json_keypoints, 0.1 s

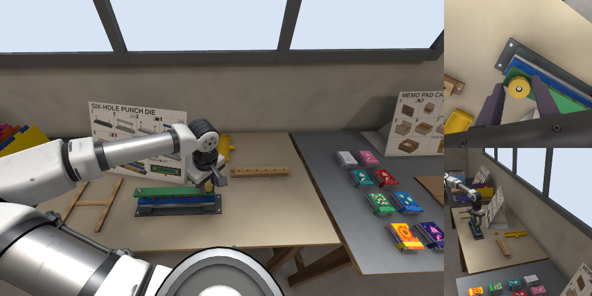R 559 34 127, 0 0 -100, -69 72 0, 39. Base. Camera 251 -2 613, 71 -2 -71, -3 -100 0
{"arm": {"points": [559.0, 33.8, 247.0, 579.2, 12.3, 127.0, 538.4, 54.8, 127.0]}, "base": [0.0, 0.0, 0.000]}

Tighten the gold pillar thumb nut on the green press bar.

{"arm": {"points": [559.0, 34.0, 247.1, 565.6, 26.5, 127.2, 551.8, 40.9, 127.1]}, "base": [0.0, -0.1, 0.000]}
